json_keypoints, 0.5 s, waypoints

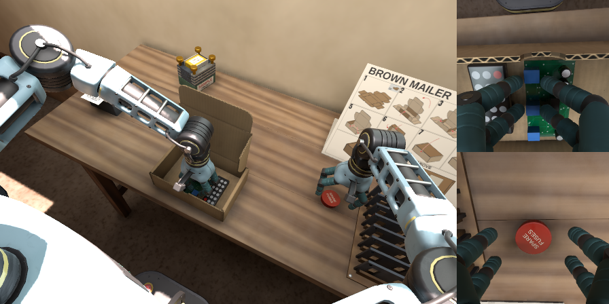R 545 -374 898, 0 0 -100, 0 100 0, 75, tips 18 -45 131, 19 46 131, -19 46 131, -19 -46 131. L 408 -13 865, 0 0 -100, 8 100 0, 18, tips 18 16 130, 19 -18 130, -19 -17 131, -19 16 129. Base. Camera 112 -210 1512, 55 22 -81, 43 -90 5
{"right": {"points": [544.3, -373.7, 1018.2, 544.7, -420.9, 898.1, 545.1, -326.1, 898.3], "thumb": [18.5, -45.5, 130.8], "index": [18.6, 45.5, 130.8], "middle": [-18.6, 45.7, 131.0], "ring": [-18.6, -45.6, 131.1]}, "left": {"points": [408.1, -13.0, 985.3, 409.6, 6.1, 865.3, 406.6, -31.6, 865.3], "thumb": [18.1, 15.7, 130.4], "index": [18.6, -18.3, 130.5], "middle": [-18.6, -17.1, 130.6], "ring": [-18.6, 15.8, 129.1]}, "base": [0.0, 0.0, 0.000]}

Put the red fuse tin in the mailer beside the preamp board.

{"right": {"points": [544.4, -373.5, 1018.3, 544.7, -421.1, 898.2, 545.1, -325.5, 898.4], "thumb": [18.5, -45.7, 130.8], "index": [18.6, 46.3, 130.6], "middle": [-18.6, 46.5, 130.7], "ring": [-18.6, -45.7, 130.9]}, "left": {"points": [394.4, -4.2, 1070.4, 396.0, 16.9, 950.4, 392.7, -24.7, 950.3], "thumb": [18.1, 19.4, 131.4], "index": [18.6, -19.3, 131.1], "middle": [-18.6, -19.0, 130.6], "ring": [-18.6, 18.7, 130.3]}, "base": [-0.1, 0.0, 0.001]}
